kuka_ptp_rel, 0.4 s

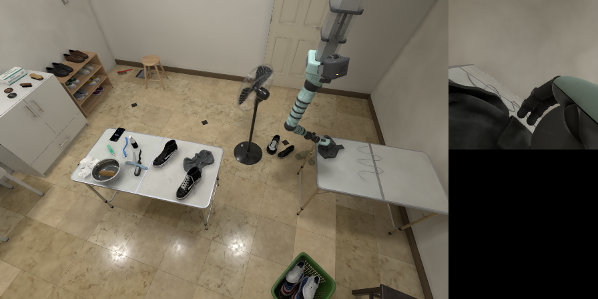R joints -134 -18 74 51 9 27, -39 367 40, 10 64 -76, 11 76 65, 53, tips 15 13 124, 24 81 125, 5 80 125, -11 40 66, -27 37 59. Torso joints 345. Base. Camera 1332 -313 1563, -58 -13 -80, -24 97 1

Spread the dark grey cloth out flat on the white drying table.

PTP_REL {A1 3.70, A2 1.55, A3 -1.25, A4 -3.33, A5 1.37, A6 -1.58}
GRIP(52.9)
